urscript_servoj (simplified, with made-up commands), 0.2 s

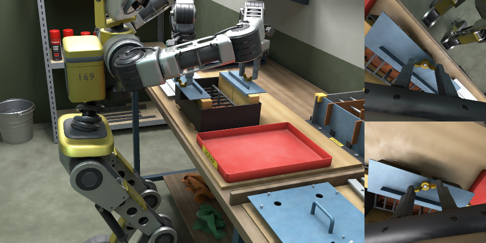R joints 108 22 -93 86 -74 95 30, 465 -70 147, 0 0 -100, 55 -84 0, 41. L joints 122 1 -90 110 -60 80 -39, 235 -73 147, 0 0 -100, -56 83 0, 41. Torso joints 335. Base. Camera -150 -1295 601, 27 86 -43, 96 -29 2
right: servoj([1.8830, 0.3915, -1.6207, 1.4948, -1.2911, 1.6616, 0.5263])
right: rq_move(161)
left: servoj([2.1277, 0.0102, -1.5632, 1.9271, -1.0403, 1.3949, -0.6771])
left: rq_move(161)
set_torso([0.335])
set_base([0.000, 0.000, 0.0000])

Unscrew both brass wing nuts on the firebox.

right: servoj([1.8544, 0.3930, -1.5796, 1.4950, -1.3186, 1.6877, 0.0859])
right: rq_move(184)
left: servoj([2.2040, 0.0084, -1.6183, 1.9267, -0.9797, 1.3299, -0.2702])
left: rq_move(253)
set_base([0.000, 0.000, 0.0003])
